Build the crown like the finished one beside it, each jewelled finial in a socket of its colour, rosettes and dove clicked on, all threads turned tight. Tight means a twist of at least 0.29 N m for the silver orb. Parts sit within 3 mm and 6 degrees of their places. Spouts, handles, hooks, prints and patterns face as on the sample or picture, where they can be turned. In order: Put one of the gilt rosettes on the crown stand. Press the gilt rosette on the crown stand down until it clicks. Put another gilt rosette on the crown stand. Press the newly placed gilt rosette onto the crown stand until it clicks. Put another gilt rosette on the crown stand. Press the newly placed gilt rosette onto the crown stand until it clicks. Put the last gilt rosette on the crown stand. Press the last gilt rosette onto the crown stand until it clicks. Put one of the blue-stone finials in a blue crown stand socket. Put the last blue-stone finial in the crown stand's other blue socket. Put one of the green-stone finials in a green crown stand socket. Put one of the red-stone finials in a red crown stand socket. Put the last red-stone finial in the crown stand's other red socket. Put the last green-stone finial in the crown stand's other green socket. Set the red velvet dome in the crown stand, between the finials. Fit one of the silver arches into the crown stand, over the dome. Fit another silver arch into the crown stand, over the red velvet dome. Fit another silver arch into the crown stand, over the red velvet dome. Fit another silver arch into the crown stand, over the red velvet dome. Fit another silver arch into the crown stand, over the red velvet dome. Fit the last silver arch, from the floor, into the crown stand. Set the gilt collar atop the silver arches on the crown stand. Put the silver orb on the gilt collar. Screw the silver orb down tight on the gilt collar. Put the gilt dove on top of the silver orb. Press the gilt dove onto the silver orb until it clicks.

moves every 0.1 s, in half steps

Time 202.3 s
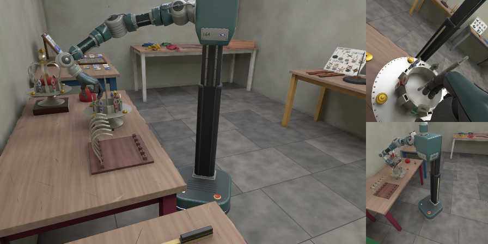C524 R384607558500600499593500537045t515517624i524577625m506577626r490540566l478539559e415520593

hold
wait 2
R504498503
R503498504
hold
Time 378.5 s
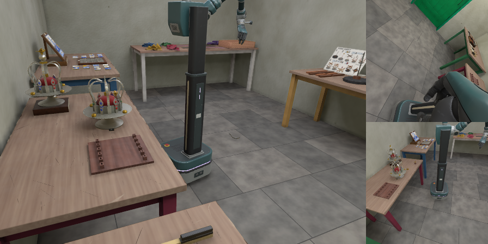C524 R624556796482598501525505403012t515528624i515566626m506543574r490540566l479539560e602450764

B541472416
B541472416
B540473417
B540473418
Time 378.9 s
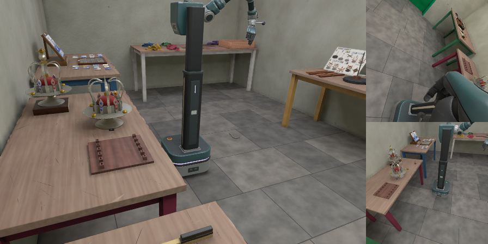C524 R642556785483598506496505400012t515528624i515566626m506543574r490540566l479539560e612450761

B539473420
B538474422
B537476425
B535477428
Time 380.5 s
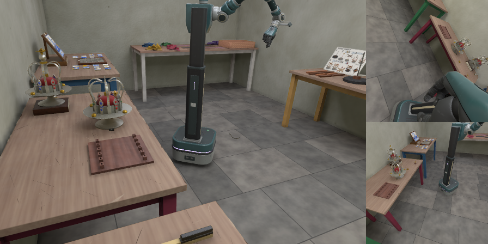C524 R667556749490598514441505420012t515528624i515566626m506543574r490540566l479539560e629449745

hold
hold
hold
hold
hold
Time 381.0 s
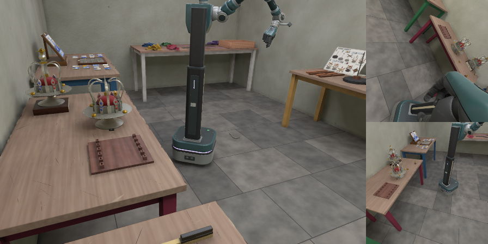C524 R667556749490598514441505420012t515528624i515566626m506543574r490540566l479539560e629449746

R498504502
R498512502e504518500
R498520502e504526500
R498524502e504532500
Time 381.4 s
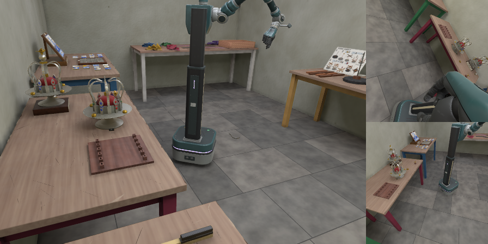C524 R667559749490598514441505420012t515528624i515566626m506543574r490540566l479539560e629452746

R498528502e504536500
R498536502e504542500
R498542502e506546500
R498548502e510550501
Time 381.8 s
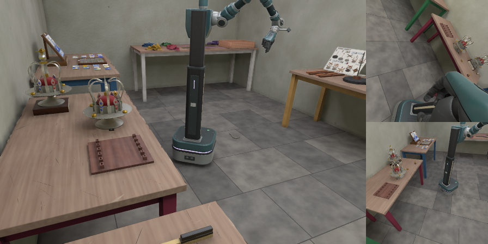C524 R667566749490598514441506420012t515528624i515566626m506543574r490540566l479539560e629460746

R498550502e510550501
R498544502e506546500
R498540502e504544500
R498538502e504544500
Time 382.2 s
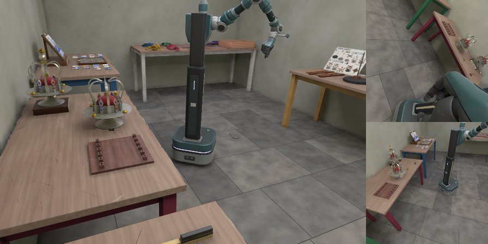C524 R667577749490598514441506420012t515528624i515566626m506543574r490540566l479539560e630470746

R498538502e504544500
R498540502e504544500
R498538502e504544500
R498538502e504544500
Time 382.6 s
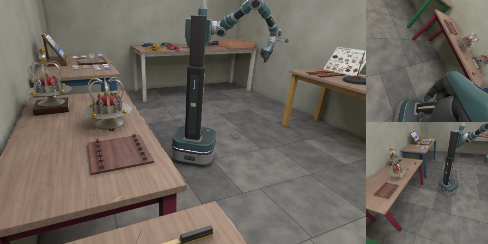C524 R667586749490598514441505420012t515528624i515566626m506543574r490540566l479539560e630479746

R498538502e504544500
R498540502e506546500
R498540502e506544500
R498538502e506542500
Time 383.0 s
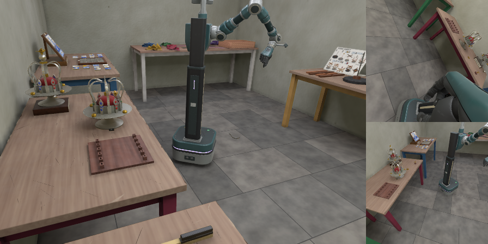C524 R667595749490598514441505420012t515528624i515566626m506543574r490540566l479539560e630487746

R498534500e504540500
R498534500e504540500
R498532502e502540500
R498538502e506544502
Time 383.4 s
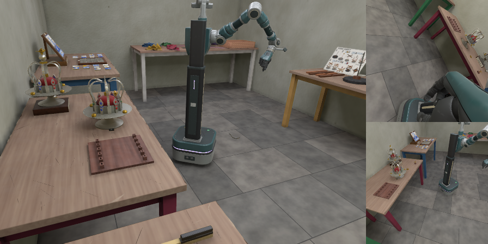C524 R667602749490598514441505420012t515528624i515566626m506543574r490540566l479539560e630495746

R498540502e506546502
R500540502e504546500
R500542502e504546500
R498542502e504546500
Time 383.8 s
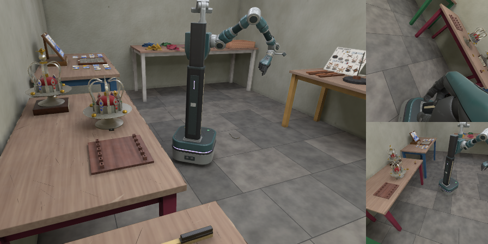C524 R667612749490598514441506420012t515528624i515566626m506543574r490540566l479539560e630505746

R498542502e504546500
R498540502e504546500
R498540502e504546500
R498538500e504546500
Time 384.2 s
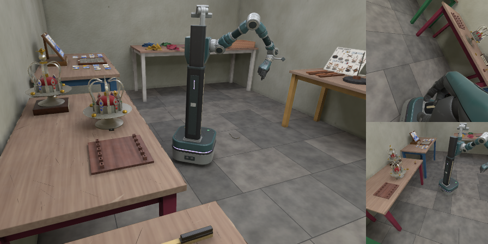C524 R667622749490598514441505420012t515528624i515566626m506543574r490540566l479539560e630514746

R498540500e504546500
R498542502e504546500
R498542502e504546500
R500542502e506548500
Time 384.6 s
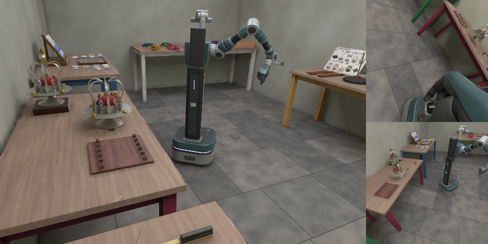C524 R667630749490598514441505420012t515528624i515566626m506543574r490540566l479539560e630523746

R498540502e504546500
R498542502e504546500
R498540500e504546500
R500542500e506546500
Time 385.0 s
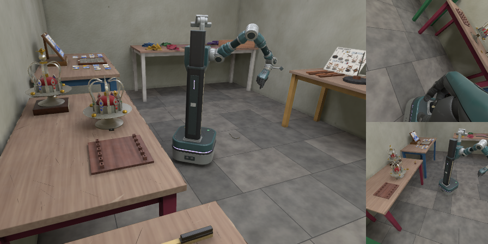C524 R667640749490598514441505420012t515528624i515566626m506543574r490540566l479539560e630532746

R500538502e504544500
R498540502e504544500
R498538502e504544500
R498538502e504542500
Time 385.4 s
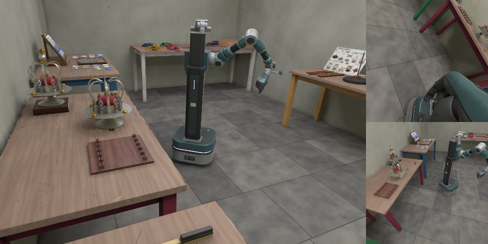C524 R667648749490598514441505420012t515528624i515566626m506543574r490540566l479539560e630541746

R498532502e502540500
R498528500e498538500
R498520500e498532500
R498514502e502522500
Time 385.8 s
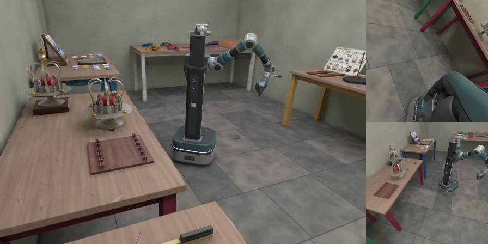C524 R667655749490598514441505420012t515528624i515566626m506543574r490540566l479539560e629548746

R500508502
hold
hold
hold
hold
